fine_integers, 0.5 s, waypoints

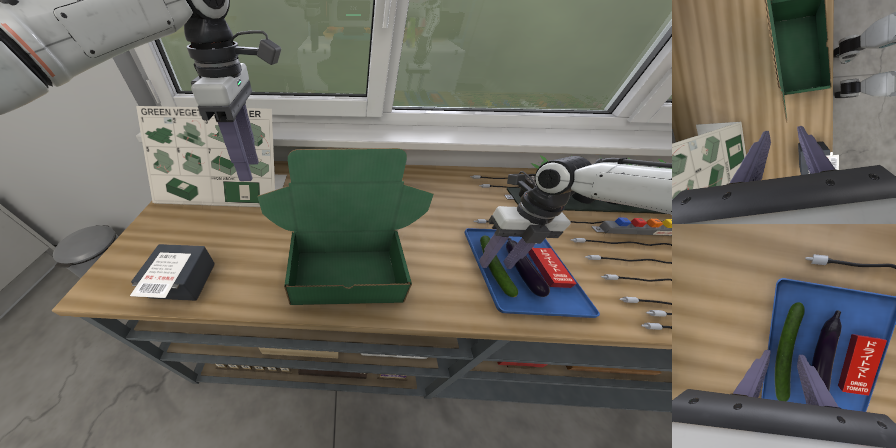R 522 -410 32, -1 0 -100, -5 -100 0, 50. L 584 177 273, 0 0 -100, -100 -2 0, 50. Base. Head 0 45. Camera 151 0 541, 71 0 -71, 0 -100 0
52212,-40954,3195,31389,-852,-130,5008,58382,17718,27281,22467,-21950,8,5009,0,0,0,-6,7871

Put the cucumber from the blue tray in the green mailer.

52327,-41013,2598,31392,-845,-33,3817,58372,17709,27283,22464,-21953,10,5009,-5,0,1,13,7865
